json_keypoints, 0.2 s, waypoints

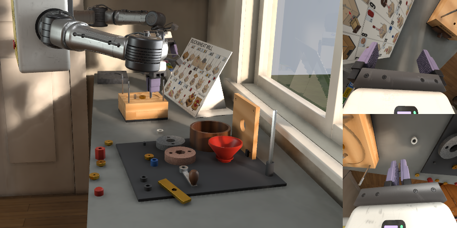R 366 -252 158, 0 0 -100, 21 -98 0, 9. L 562 165 201, 12 -46 -88, -96 -26 0, 94. Base. Camera -142 -1784 563, 34 89 -30, 94 -35 2
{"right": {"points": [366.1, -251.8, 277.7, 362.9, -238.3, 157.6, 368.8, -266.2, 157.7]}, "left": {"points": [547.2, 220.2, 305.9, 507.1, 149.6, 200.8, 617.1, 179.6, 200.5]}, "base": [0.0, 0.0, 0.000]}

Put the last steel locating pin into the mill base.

{"right": {"points": [395.2, -157.0, 288.2, 392.9, -146.9, 168.2, 397.3, -166.7, 168.2]}, "left": {"points": [546.5, 220.4, 305.9, 506.4, 149.7, 200.8, 616.4, 179.7, 200.5]}}
